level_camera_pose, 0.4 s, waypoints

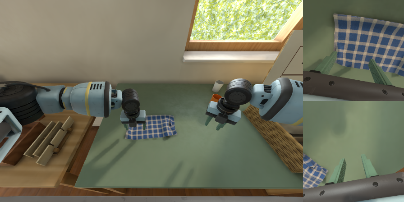R 297 428 267, 1 100 0, 86 -1 -52, 40. L -85 488 288, 0 100 0, 100 0 1, 81. Base. Head 0 45. Camera 530, 0 70 71, 100 0 0
R574607317501600500586499448040 L479622322500600500600500501081 B500500500 E500500

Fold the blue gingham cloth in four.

L486622323500600500600500505106 E501500
